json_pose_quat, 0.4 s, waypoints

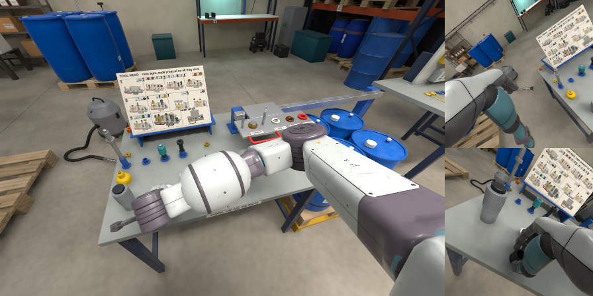R 555 123 35, -1 0 -100, 100 3 -1, 27, tips 21 33 154, 34 80 155, 9 81 155. L 635 544 434, 1 0 -100, -100 -1 -1, 119, tips 21 14 152, 30 -130 154, 6 -130 154. Base. Head -14 44. Camera 219 -20 647, 70 -18 -69, -24 -97 0
{"right": {"position": [0.555, 0.123, 0.035], "rotation": [0.004, -0.696, -0.718, 0.001], "gripper": 0.027, "thumb": [0.021, 0.033, 0.154], "index": [0.034, 0.080, 0.155], "middle": [0.009, 0.081, 0.155]}, "left": {"position": [0.635, 0.544, 0.434], "rotation": [0.001, -0.709, 0.705, -0.003], "gripper": 0.119, "thumb": [0.021, 0.014, 0.152], "index": [0.030, -0.130, 0.154], "middle": [0.006, -0.130, 0.154]}, "base": [0.000, 0.000, 0.000], "head": [-0.246, 0.766]}

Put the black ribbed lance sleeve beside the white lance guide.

{"right": {"gripper": 0.010, "thumb": [0.023, 0.051, 0.149], "index": [0.033, 0.073, 0.152], "middle": [0.008, 0.074, 0.152]}, "left": {"thumb": [0.021, 0.013, 0.152]}}
